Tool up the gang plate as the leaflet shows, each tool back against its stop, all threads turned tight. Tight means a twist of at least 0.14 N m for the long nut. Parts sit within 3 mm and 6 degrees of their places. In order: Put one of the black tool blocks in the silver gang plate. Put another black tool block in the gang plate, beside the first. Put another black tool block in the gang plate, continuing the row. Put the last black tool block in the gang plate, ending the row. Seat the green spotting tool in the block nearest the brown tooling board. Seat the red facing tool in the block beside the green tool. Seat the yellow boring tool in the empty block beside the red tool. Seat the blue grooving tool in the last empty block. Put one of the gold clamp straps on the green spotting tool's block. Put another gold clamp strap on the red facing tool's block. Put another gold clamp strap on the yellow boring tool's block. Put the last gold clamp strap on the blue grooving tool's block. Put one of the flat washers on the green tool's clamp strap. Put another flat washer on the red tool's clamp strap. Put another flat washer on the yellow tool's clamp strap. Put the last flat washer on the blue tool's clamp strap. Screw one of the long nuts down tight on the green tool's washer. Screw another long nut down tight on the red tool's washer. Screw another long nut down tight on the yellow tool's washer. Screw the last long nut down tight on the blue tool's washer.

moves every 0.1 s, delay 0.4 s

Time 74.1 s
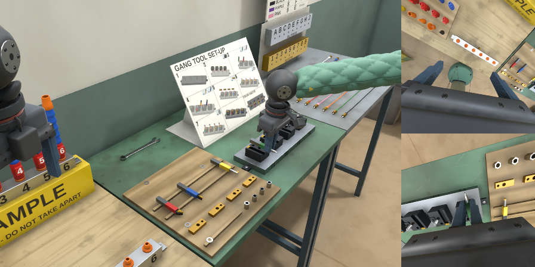C532 R552657476495600504435500424011e679577459 L436591350500600500539500592110e437555224

R500502499
R500505499e495508504
R501506499e495510504
R501505498e494507504
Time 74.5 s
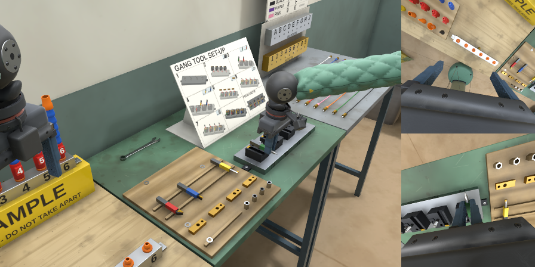C532 R553657475495600504435500424011e679577459 L436591349500600500539500592110e437554224

R501503498
R501502499
hold
R501499500
